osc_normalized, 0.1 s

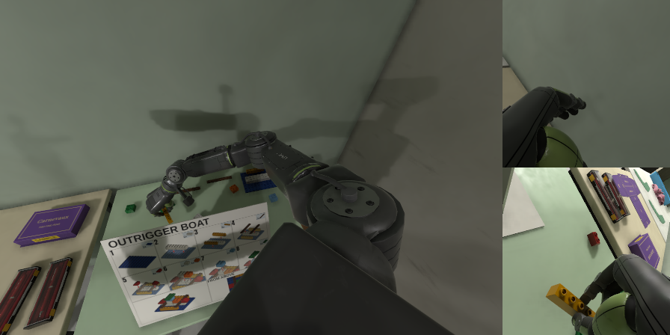R 564 -115 68, 22 -5 -98, 22 98 0, 3, tips 15 34 124, 16 59 125, 7 45 63, -10 43 56, -22 41 51. L 575 163 556, 41 -84 -37, -89 -45 3, 96, tips 15 12 123, 21 -106 124, 4 -106 125, -13 -107 122, -28 -104 102. Base. Head -50 46. Camera 76 -63 689, 45 -53 -72, -76 -64 0

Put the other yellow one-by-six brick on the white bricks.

[0.002, 0.002, -0.001, 0.000, 0.000, 0.000, 1.00, 0.000, 0.000, 0.000, 0.000, 0.000, 0.000, 0.000, 0.000, 0.000, 0.000, 0.000, 0.000, 0.000, 0.000, 0.000, 0.001, 0.004, -0.001, 0.000, 0.000, 0.000, -1.00, 0.000, 0.000, 0.000, 0.000, 0.000, 0.000, 0.000, 0.000, 0.000, 0.000, 0.000, 0.000, 0.000, 0.000, 0.000, 0.000, 0.000, 0.000, 0.000, 0.000]
